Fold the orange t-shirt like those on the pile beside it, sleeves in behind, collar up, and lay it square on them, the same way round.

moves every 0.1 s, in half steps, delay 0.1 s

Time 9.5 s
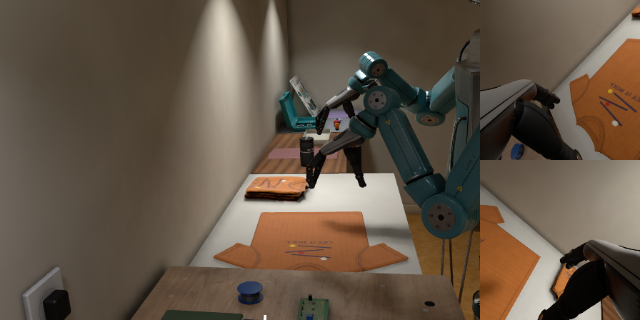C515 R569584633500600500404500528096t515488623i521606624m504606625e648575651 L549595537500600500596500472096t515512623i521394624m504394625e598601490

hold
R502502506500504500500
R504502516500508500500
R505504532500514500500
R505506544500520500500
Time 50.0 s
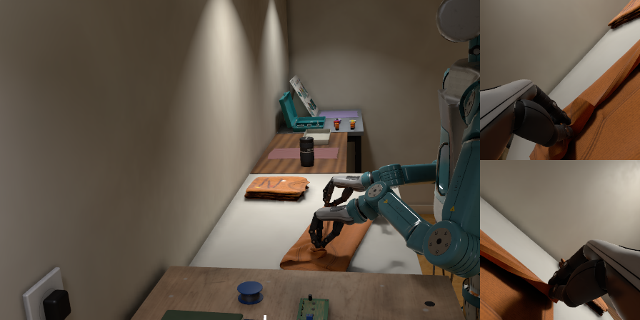C515 R560645636449582525426443536000t513538624i521549625m505551626e670622646 L541645564466593516584537460000t515463625i522450626m504454625e594613474

hold
hold
R500500500496500494500t507537481i497476487m500485492 L502500500500500498500t505462480i496526486m502511492
R500500500492500488500t505523490i499489494m499495495 L504500498498500496500t503476489i498511494m501501496
R502500500492500484500t503501498i500508500m499509499 L502500498498500494500t500499498i499493499m501488499
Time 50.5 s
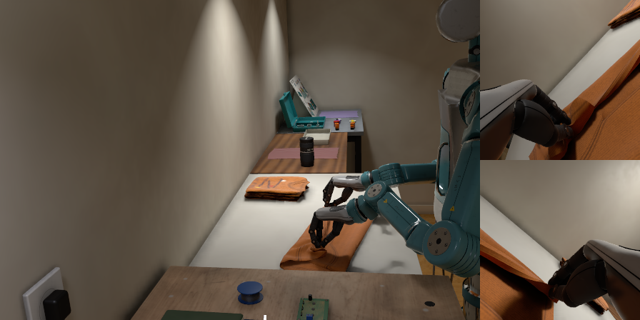C515 R560645635452585523424447537000t512538624i522549625m504551626e669622647 L541645564468593516584536460000t515463624i522449626m504453625e593613474

R502500500492500484500t503490500i500517500m500513498 L502500498498500494500t500511500i500484500m500483501
R502498500492500484500t503486501i499518500m501514500 L502500498498500496500t500514500i500484499m500483500
R502498498492500484500i498513500 L504500498496500496500t500512501m500488501
R502500498493500482500t500495500i499504500m500503500 L504500498496500494500t500505500i500496500m500495500
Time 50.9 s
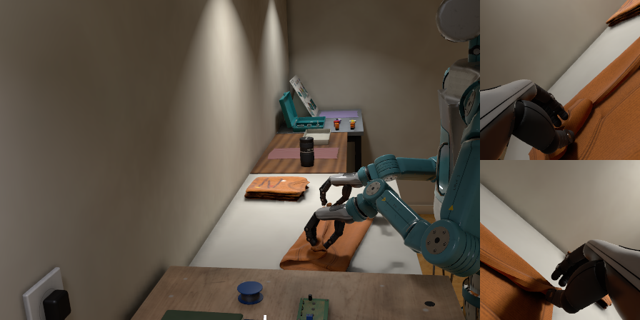C515 R561645635462591518418458540024t516528624i521567625m504566625e666622648 L542645563471595514585532459025t515473624i521432625m504434625e593613474

R502498498490500484500 L504500498498500494500t500501500
R502498498490500484500t500501500i500498500m500499500 L504500498498500494500t500499500
R502498498492500484500 L504500498498500496500i500501500
R504500498494500488500 L506498496496500496500
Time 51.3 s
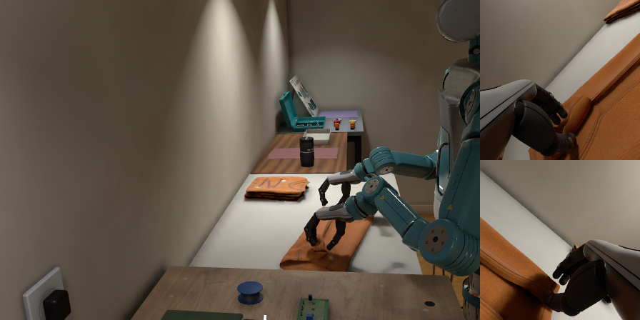C515 R562645635474596513414471542024t515527624i521566625m504566625e662622649 L543645563475596512587528459027t515474624i521432625m504432625e592612475

R508500496496500492500e494498508 L510498494496500494500
R516500492496500492500 L514498492496500492500
R520498491494500490500 L518500491496500490500
R520498491494500488500 L520498491494500490500
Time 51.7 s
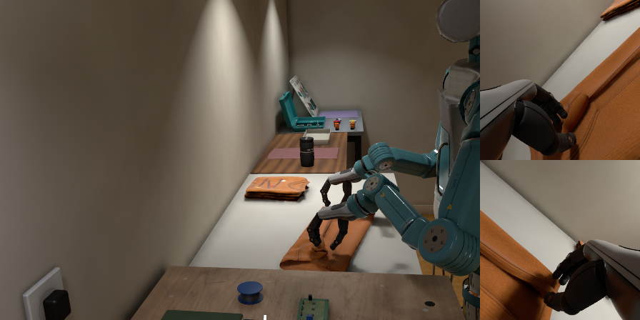C515 R565645633480597510412478542024t516527624i521566625m504566625e661621650 L546645561480597510588522458026t515474624i521433625m504432625e591612474

R518498491494500488500 L520498491494500488500
R516496490494500488500 L516496492494500488500
R514492492494500488500 L514492492494500488500
R514484492494500488500 L514486494494500488500
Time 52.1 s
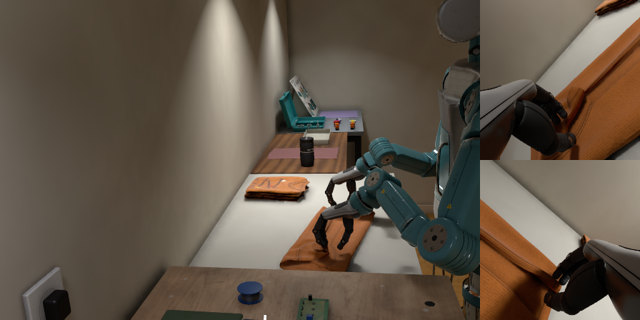C515 R569644631488599506411487543024t516527624i521566625m504566625e660622649 L550644559488599506589513457026t515474624i521433625m504432625e590611474

R512478494494500488500 L514478494494500488500
R508474496494500490500 L508472496494500490500
R504472498496500492500 L504472498494500492500
R500472500496500494500 L500472500496500492500e478490511
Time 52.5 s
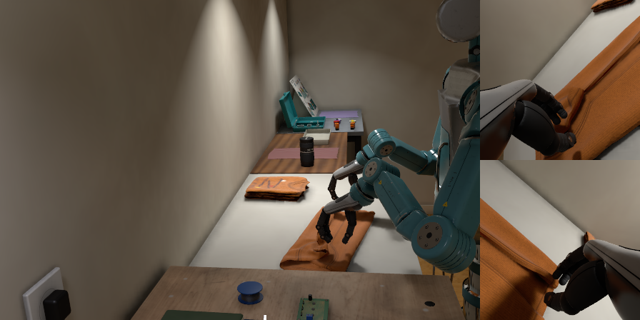C515 R572639630496600502410495543024t516527624i521566625m504566625e656622649 L552639558496600502590505457026t515474624i521433625m504432625e587610476

R500472500498500494500 L500472500496500494500e478488509
R500472500498500494500 L500472500498500496500e480490509
R500474500 L500474500498500496500e486494510
R498478500498500498500 L498480500e488496510
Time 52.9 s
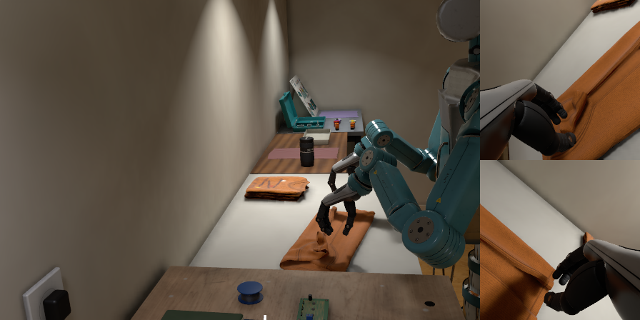C515 R572633630499600501410499543024t516527624i521566625m504566625e651621649 L552633558499600501590501457026t515474624i521433625m504432625e583608478

R500484500 L500486500e492498508
L500492500
hold
hold
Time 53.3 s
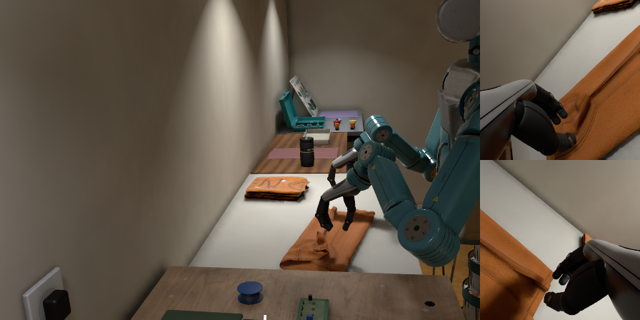C515 R572631630500600500410500543024t516527624i521566625m504566625e649621649 L552631558500600500590500457026t515474624i521433625m504432625e582608479

hold
L496500504498498496500t500507500i500494500m500494500
L490500506496494492500t500512500i500488500m500488500
L482504507496492490500t500517500i500484500m500484500
L480506507494490488500t500516500i500484500m500484500
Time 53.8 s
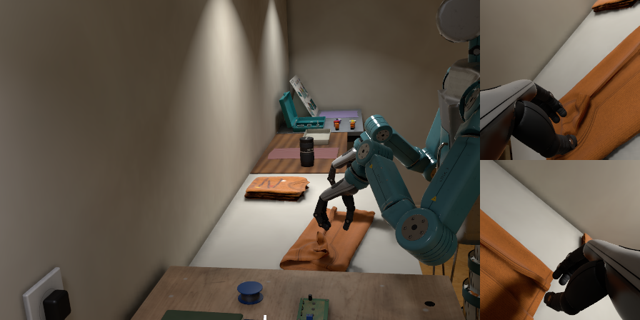C515 R572631630500600500410500543024t516527624i521566625m504566625e649621649 L551631559503600499591496459043t515482624i521424625m504424625e581608482

L478510507494488486500t500511500
L480512507494488488500
L484514508496490490500
L486514508496494492500
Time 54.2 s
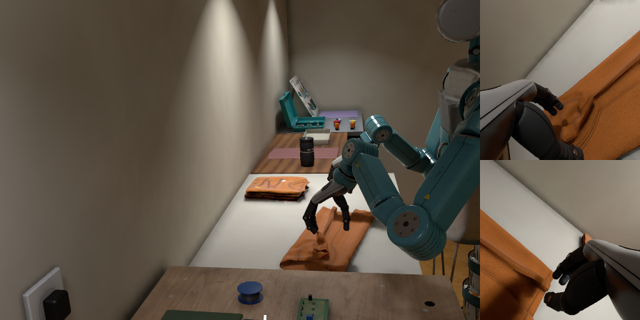C515 R572631630500600500410500543024t516527624i521566625m504566625e649621649 L547633560513599496593486467069t515495624i521411625m504411625e578608488

L488516506498496494500
L490518504
L492522502500498500500
L494526502
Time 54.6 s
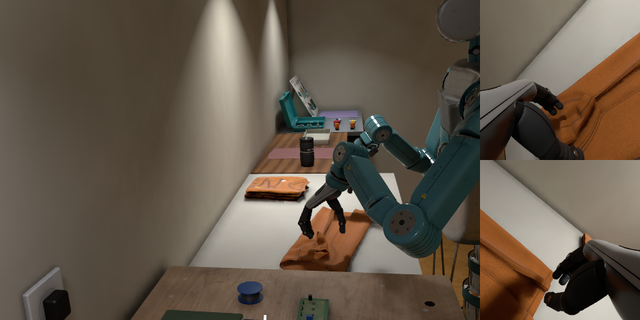C515 R572631630500600500410500543024t516527624i521566625m504566625e649621649 L545637561517598495594483470069t515495624i521411625m504411625e578609489

L496528502
L498530502
L498526502
L500520500
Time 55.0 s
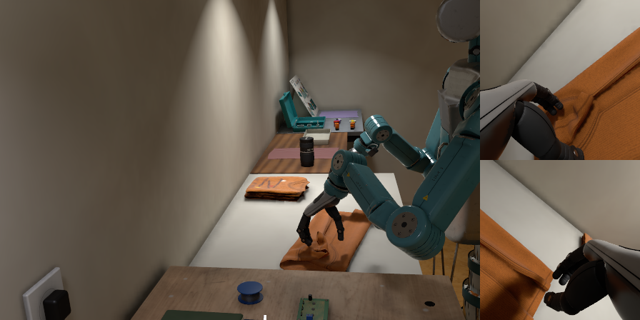C515 R572631630500600500410500543024t516527624i521566625m504566625e649621649 L544643562517598495594483470069t515495624i521411625m504411625e580610489

L504512498
L508504496
L514500496
L518500497
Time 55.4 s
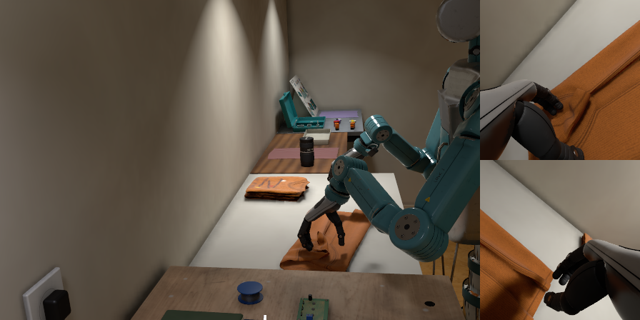C515 R572631630500600500410500543024t516527624i521566625m504566625e649621649 L545645561516599495594483470069t515495624i521411625m504411625e581611488

L520500495
L522500495
L522500495
L522500497
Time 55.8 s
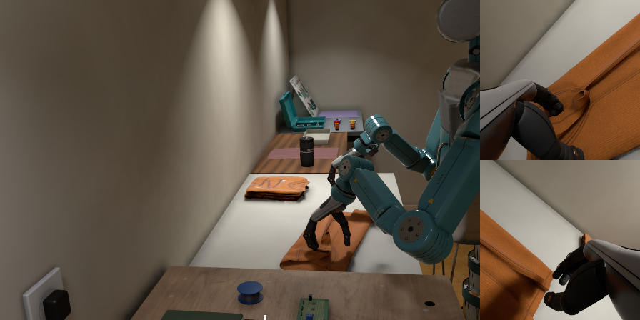C515 R572631630500600500410500543024t516527624i521566625m504566625e649621649 L549645560516599495594483470069t515495624i521411625m504411625e583612486

L522500495
L522500495
L520500495
L520502495
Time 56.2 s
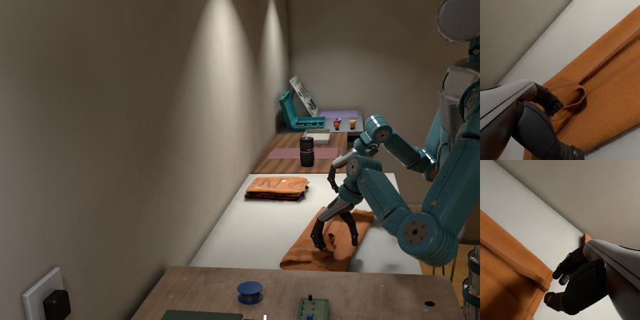C515 R572631630500600500410500543024t516527624i521566625m504566625e649621649 L554645559516599495594483470069t515495624i521411625m504411625e585613485

L522502495
L522502495
L522500495
L522500495e504498492
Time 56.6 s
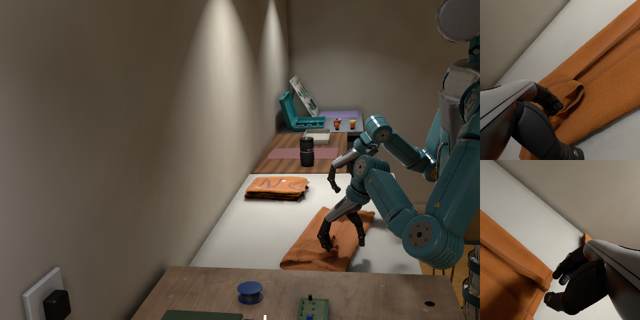C515 R572631630500600500410500543024t516527624i521566625m504566625e649621649 L558645558516599495594483470069t515495624i521411625m504411625e587614484

L524500493
L524498493
L524496493
L520494493
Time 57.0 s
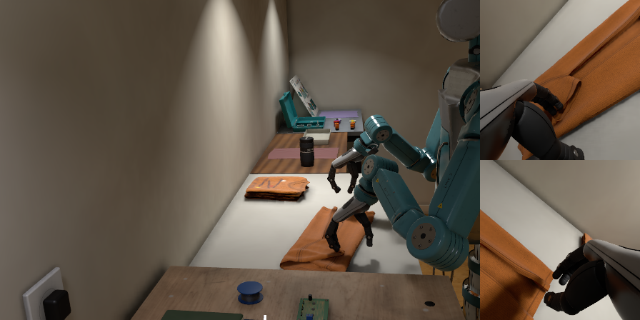C515 R572631630500600500410500543024t516527624i521566625m504566625e649621649 L563645557516599495594483470070t515495624i521411625m504411625e589614482

L514494494
L506492496
L502486498
L500480498
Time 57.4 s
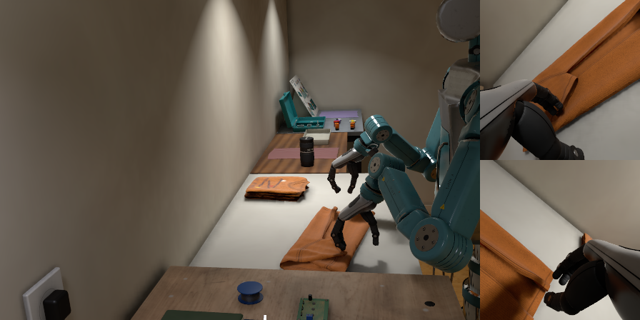C515 R572631630500600500410500543024t516527624i521566625m504566625e649621649 L566643556516599495594483470070t515495624i521411625m504411625e589614481

L500478498
L500478496
L500480496
L498484498
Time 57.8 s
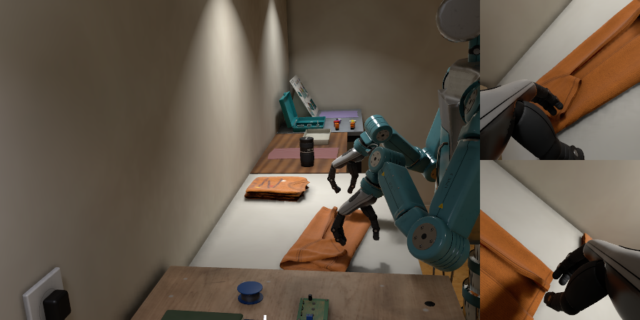C515 R572631630500600500410500543024t516527624i521566625m504566625e649621649 L566639555516599495594483470070t515495624i521411625m504411625e588613482

L498490500
L500496500
hold
hold
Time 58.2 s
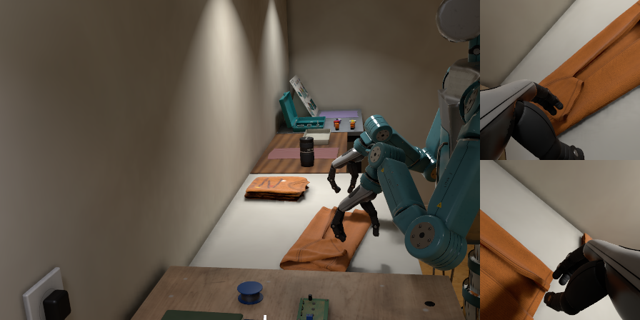C515 R572631630500600500410500543024t516527624i521566625m504566625e649621649 L566637555516599495594483470070t515495624i521411625m504411625e587613483

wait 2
B499498506
B498494516
R500500500 B496488527
B495483538
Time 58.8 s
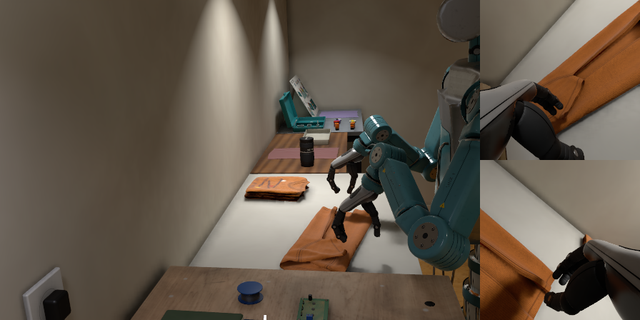C515 R571631629500600500409500540024t516527624i521566625m504566625e647621650 L567637553517599496595483473070t515495624i521411625m504411625e592613482

B494479548
B493476557
B492473564
B491470570
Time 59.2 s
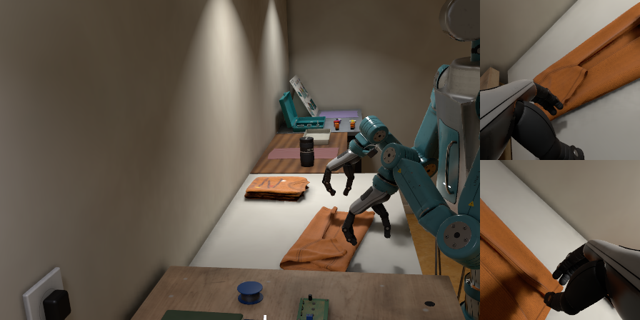C515 R566631623500600500403500526024t516527624i521566625m504566625e637621656 L574637548517599498598483488070t515495624i521411625m504411625e612613481

B491468574
B491467577
B491466578
B491467577
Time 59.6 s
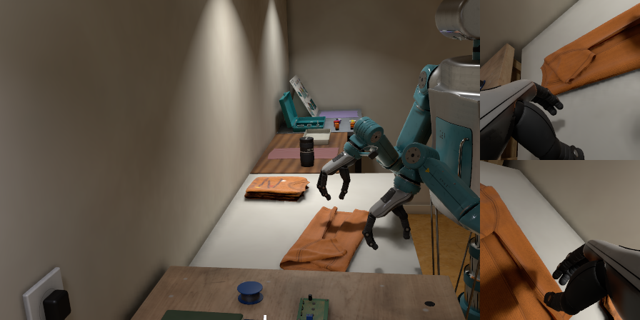C515 R561631613500600500400500503024t516527624i521566625m504566625e622621662 L586637542517599502598483510070t515495624i521411625m504411625e638613486

B491468575
B492470571
B492472565
B493475558
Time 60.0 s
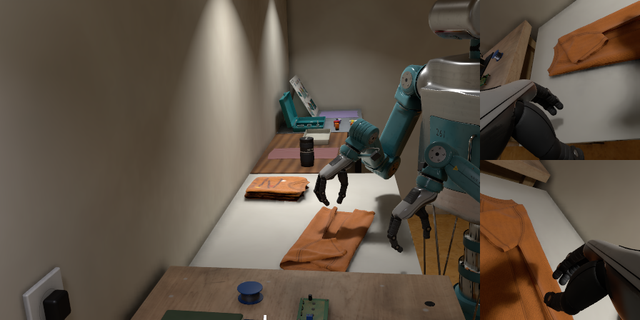C515 R558631603500600500402500481024t516527624i521566625m504566625e607621664 L598637539516599506593483532070t515495624i521411625m504411625e661613495

B494479549
B495483540
B496488529
B497492518
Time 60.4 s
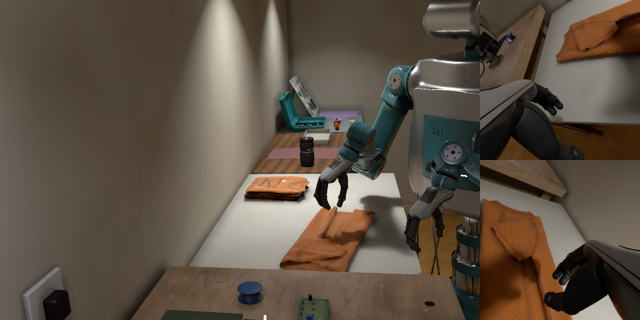C515 R557631596500600500405500467024t516527624i521566625m504566625e599621664 L606637539515599508588483545070t515495624i521411625m504411625e673613503

B498497508
hold
hold
hold
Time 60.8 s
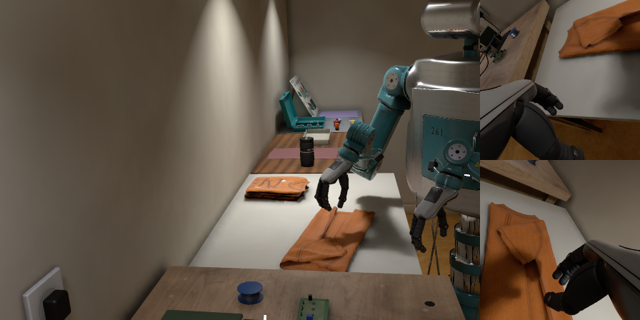C515 R557631595500600500406500465024t516527624i521566625m504566625e598621664 L607637539515599508587483547070t515495624i521411625m504411625e674613504

hold
R490500492500494500500t500496500i500504500m500504500 L488498500500498500500t500496500i500503500m500503500
R481500481500488500500t500495500i500505500m500505500 L476496497498494502500t500490500i500509500m500508500
R467500471500482500500 L460494495498492504500t500487500i500512500m500512500
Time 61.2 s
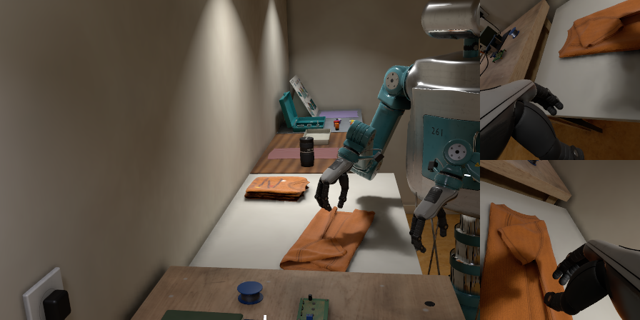C515 R556631594500600500407500463027t515526624i521568625m504568625e596620663 L606637539515599508586483548066t515493624i521413625m504412625e672613505

R457500465500478500500 L448494494498490504500t500488500i500512500m500512500
R451500458500474500500 L438494492498488504500t500501500i500501500m500501500
R447500454500472500500 L434494492496486504500t500491499i500506499m500503499
R447500452498470500500 L434492492496486506500t499500500i500502500m500503500
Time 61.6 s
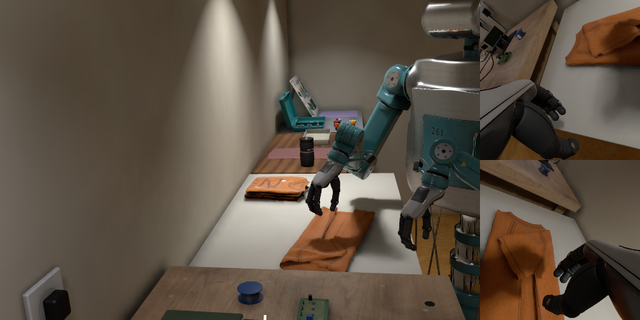C515 R547631586500600501415500448033t515523624i521571625m504571625e589617658 L595636537512599508583486554046t515484624i521423625m504422625e663613508

R447500452498470500500 L436494494496486506500t500497500i500505500
R451500452498472500500 L438494494496486506500t500498500m500504500
R453502453500472502500 L440496494496486506500t501488498i500507499m500503499
R455502455500472502500 L442496492498488506500t500499500i500501500m500502500
